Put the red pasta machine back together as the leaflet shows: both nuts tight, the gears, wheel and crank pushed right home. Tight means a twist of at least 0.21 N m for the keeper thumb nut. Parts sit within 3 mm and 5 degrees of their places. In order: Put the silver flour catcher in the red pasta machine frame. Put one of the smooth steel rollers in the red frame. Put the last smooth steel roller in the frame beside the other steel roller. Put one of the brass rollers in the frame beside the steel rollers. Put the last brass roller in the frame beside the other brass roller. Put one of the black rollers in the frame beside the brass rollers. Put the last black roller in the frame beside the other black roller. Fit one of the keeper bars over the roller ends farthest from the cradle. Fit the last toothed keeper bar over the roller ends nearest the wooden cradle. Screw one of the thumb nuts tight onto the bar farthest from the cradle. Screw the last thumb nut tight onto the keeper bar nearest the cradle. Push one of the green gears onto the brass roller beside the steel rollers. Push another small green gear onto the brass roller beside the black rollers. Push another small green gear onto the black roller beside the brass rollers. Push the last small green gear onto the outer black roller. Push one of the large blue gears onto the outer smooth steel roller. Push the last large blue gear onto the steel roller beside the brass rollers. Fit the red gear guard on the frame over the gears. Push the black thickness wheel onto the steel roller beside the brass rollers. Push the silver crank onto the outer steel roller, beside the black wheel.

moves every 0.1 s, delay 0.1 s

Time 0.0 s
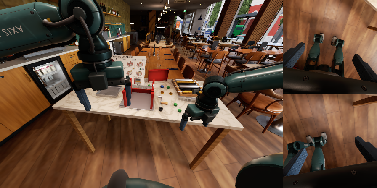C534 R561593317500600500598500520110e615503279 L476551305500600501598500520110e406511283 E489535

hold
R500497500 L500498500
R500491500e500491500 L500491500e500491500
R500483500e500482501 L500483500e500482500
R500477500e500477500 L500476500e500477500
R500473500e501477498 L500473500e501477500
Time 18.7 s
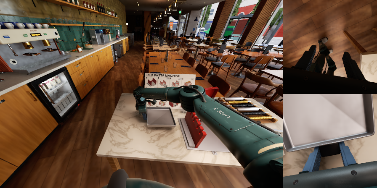C534 R505633368517599500499500400039e552552321 L387583264500600500540500592061e373545192 E489535

R525455474498478501500
R525454473498478501500
R525453473498478501500
R528456472499477501500
R532461470499476501500
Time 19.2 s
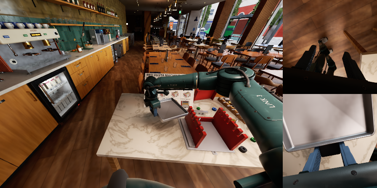C534 R519607354512599505540500409039e578534319 L387583264500600500540500592061e373545192 E489535

R537469469499475500500
R542479468499476500500
R546488467499476500500
R548494467500477499500
R549498468500477499500
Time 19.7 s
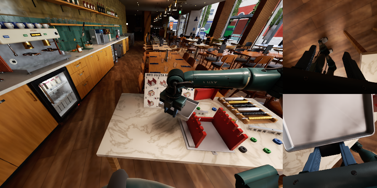C534 R540593337507599510577501436039e606529304 L387583264500600500540500592061e373545192 E489535

R549499468500477499500
R549499467501478499500
R549499468501478499500
R549499469501480499500
R550499472501484499500
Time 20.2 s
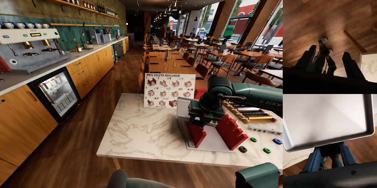C534 R567592320503599515597501474039e629539272 L387583264500600500540500592061e373545192 E489535

R552500475501488500500e508529426
R554500478500493500500e500530432
R554500481500497499500e494525443
R550501484e492518453
R539504488e492512467
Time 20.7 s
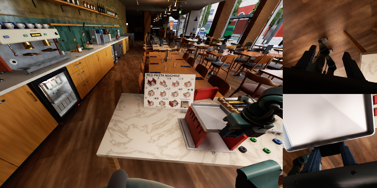C534 R592592309500599517600501493039e633554235 L387583264500600500540500592061e373545192 E489535

R522509493501500500500
R509510498501500500500
hold
R501500501
hold
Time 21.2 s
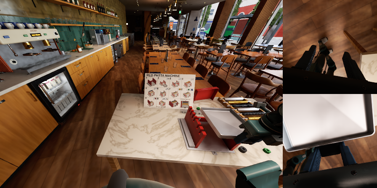C534 R606596304501599516600500494039e630557225 L387584264500600500540500592061e373545192 E489535

hold
R497505508502500500500
R495510515503500500500
R494514518503500500500
R494517517
